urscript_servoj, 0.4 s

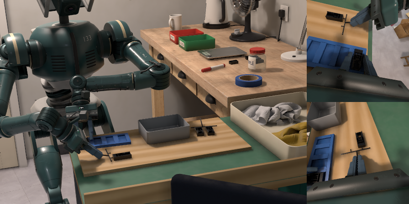R joints 48 25 -39 82 -100 77 -48, 547 -60 831, 10 70 -71, 99 -15 -1, 3. L joints 75 9 -95 116 -149 93 93, 410 -64 838, 65 -15 -74, -23 -97 0, 34. Torso joints 305. Base. Camera 2033 -489 1539, -87 37 -33, 41 91 -5
servoj([0.8387, 0.4378, -0.6892, 1.4283, -1.7433, 1.3457, -0.8316]) # right
rq_move(248) # right
servoj([1.3039, 0.1621, -1.6536, 2.0327, -2.5936, 1.6279, 1.6234]) # left
rq_move(177) # left
set_torso([0.305])
set_base([0.000, 0.000, 0.0000])

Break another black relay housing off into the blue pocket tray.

rq_move(255) # right
servoj([1.3287, 0.1864, -1.6211, 2.0616, -2.5495, 1.6164, 1.5831]) # left
set_base([0.000, 0.000, 0.0001])
